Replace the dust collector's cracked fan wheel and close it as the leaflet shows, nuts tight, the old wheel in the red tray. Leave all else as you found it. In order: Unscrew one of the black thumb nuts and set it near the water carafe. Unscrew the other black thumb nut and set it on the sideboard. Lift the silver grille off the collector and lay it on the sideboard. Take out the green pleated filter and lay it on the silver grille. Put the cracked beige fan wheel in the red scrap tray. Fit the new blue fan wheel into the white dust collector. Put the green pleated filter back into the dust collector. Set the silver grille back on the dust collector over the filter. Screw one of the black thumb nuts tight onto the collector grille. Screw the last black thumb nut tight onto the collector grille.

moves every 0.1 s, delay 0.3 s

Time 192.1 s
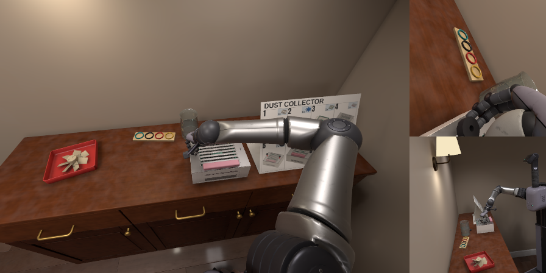C546 R490632358500600500446500584019t513523604i519555605m505553605r491536547e572568315 E467546

hold
hold
R500497500
R500491500
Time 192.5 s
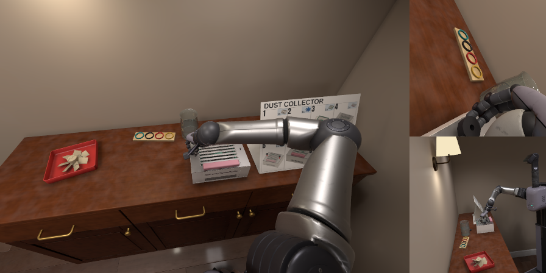C546 R490632359500600500446500584018t513523604i519555605m505553604r491536547e572569315 E467546

R500485500
R499481499
R499485498
hold
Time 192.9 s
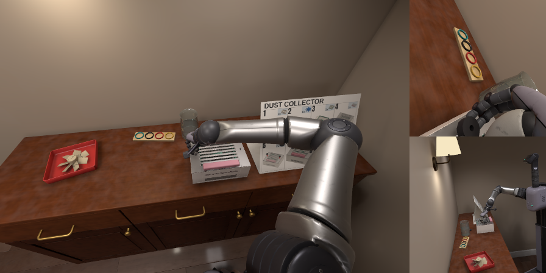C546 R490630358500600500447500585019t513523604i520555605m505553605r491536547e572568314 E467546

hold
hold
R499504500
R499508500
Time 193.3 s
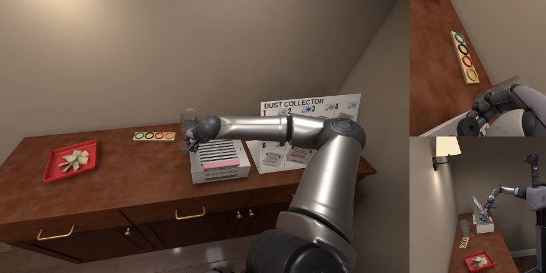C546 R490627358500600500446500584019t513523604i520555605m505553605r491536547e573567314 E467546

R500510500
R500509499
R500508499
R499507499
R499505499t500516495
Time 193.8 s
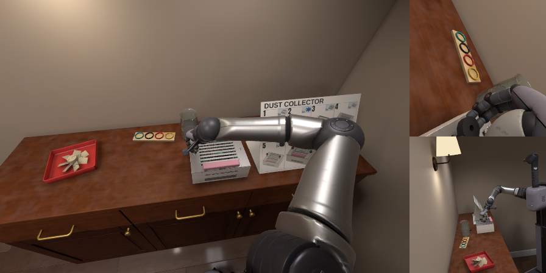C546 R490629359500600500446500584019t513523604i520555605m505553605r491536547e572568315 E467546

R499504499
R499505499
R499505499
R500505499
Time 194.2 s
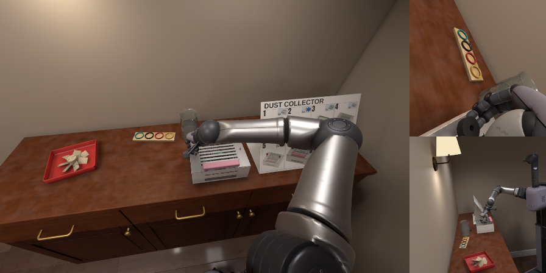C546 R490632359500600500446500584018t513523604i520555605m505553605r491536547e572568315 E467546

hold
hold
R500498499e502504499
R500491499
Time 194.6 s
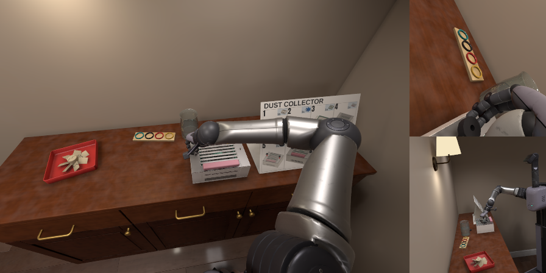C546 R490632359500600500446500584018t512524604i519555605m505554605r491536547e571568316 E467546

R500485500
R499481499
R499485499
hold
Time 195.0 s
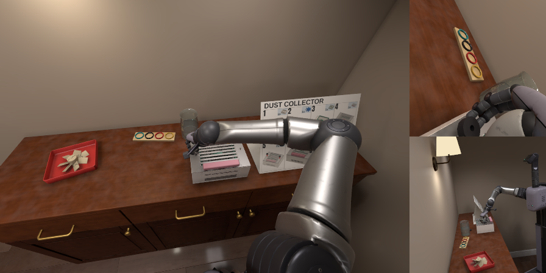C546 R490631358500600500447500585018t512524604i520555605m505554605r491536547e572569314 E467546

hold
hold
hold
R499504498
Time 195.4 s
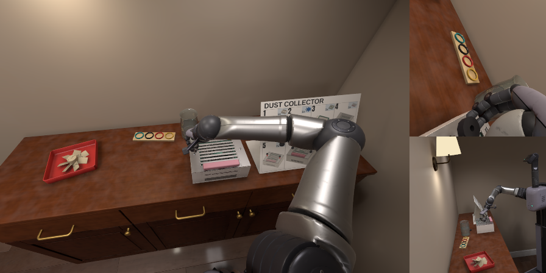C546 R490627359500600500446500584018t512524604i520555605m505554605r491536547e573568314 E467546

R498508497t502515496i499492498m500492497
R498510497
R499509498
R499508499
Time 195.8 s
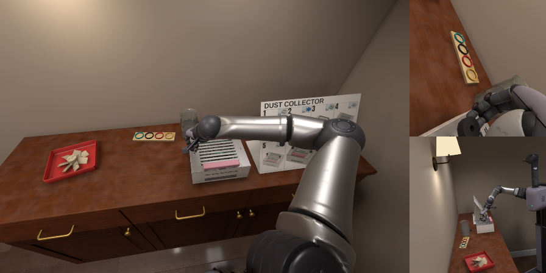C546 R490627358500600500447500584018t512524604i520555605m505554605r491536547e573568314 E467546

R500507499
R499505499
R499504499
R499505499
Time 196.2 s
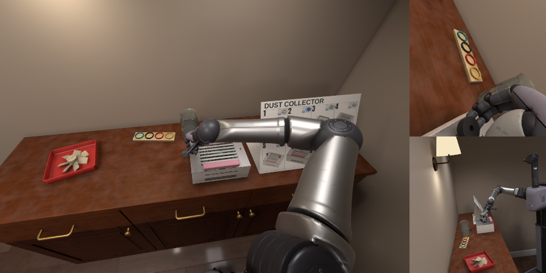C546 R490630358500600500446500584019t512523604i520555605m505554605r491536547e572568315 E467546

R500505499
R500505499
hold
hold
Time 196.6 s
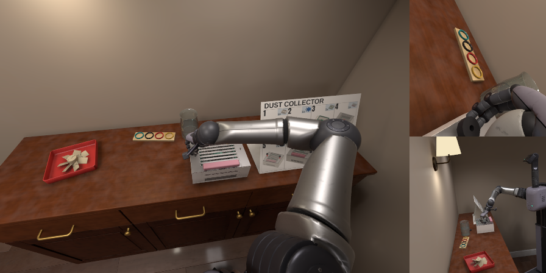C546 R490632358500600500446500584019t512523604i520555605m505553605r491536547e572569315 E467546

R500497499
R500490499
R500485500
R499481499
